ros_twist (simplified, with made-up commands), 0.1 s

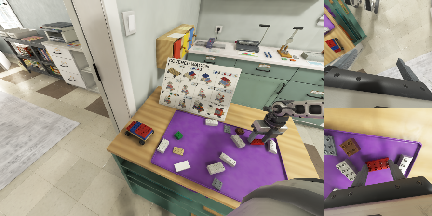R 251 -604 30, 0 0 -100, -45 -89 0, 56. L 360 290 422, 0 0 -100, 0 100 0, 110. Base. Head -24 42. Camera 117 -34 560, 68 -30 -67, -41 -91 0

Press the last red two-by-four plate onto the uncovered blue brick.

right_twist: {linear: {x: 0.070, y: 0.123, z: 0.133}, angular: {x: -0.01, y: -0.01, z: 0.27}}
right_gripper: {position: 0.046}
left_twist: {linear: {x: 0.000, y: 0.000, z: 0.000}, angular: {x: 0.00, y: 0.00, z: 0.00}}
left_gripper: {position: 0.110}
cmd_vel: {linear: {x: 0.000, y: 0.000}, angular: {z: 0.00}}
head: {pan: 0.00, tilt: 0.00}
